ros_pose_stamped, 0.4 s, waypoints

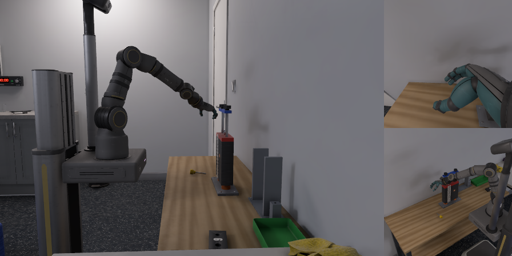R 480 351 310, 6 76 -65, 97 -19 -14, 50, tips 12 8 105, 20 70 105, 5 71 105. Base. Camera 346 -1184 438, 3 99 -13, 100 -3 0
pose: {position: {x: 0.4799, y: 0.3515, z: 0.3099}, orientation: {x: -0.721, y: -0.553, z: -0.278, w: 0.311}}
gripper: {position: 0.0497}
thumb: {thumb_x: 0.0124, thumb_y: 0.0081, thumb_z: 0.1047}
index: {index_x: 0.0198, index_y: 0.0701, index_z: 0.1050}
middle: {middle_x: 0.0054, middle_y: 0.0706, middle_z: 0.1054}
base: {forward: 0.0000, left: 0.0000, turn_left: 0.000}

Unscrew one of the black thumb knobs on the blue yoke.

pose: {position: {x: 0.5100, y: 0.2714, z: 0.4333}, orientation: {x: -0.756, y: -0.608, z: -0.177, w: 0.167}}
gripper: {position: 0.0500}
thumb: {thumb_x: 0.0125, thumb_y: 0.0078, thumb_z: 0.1046}
index: {index_x: 0.0197, index_y: 0.0699, index_z: 0.1050}
middle: {middle_x: 0.0054, middle_y: 0.0701, middle_z: 0.1055}
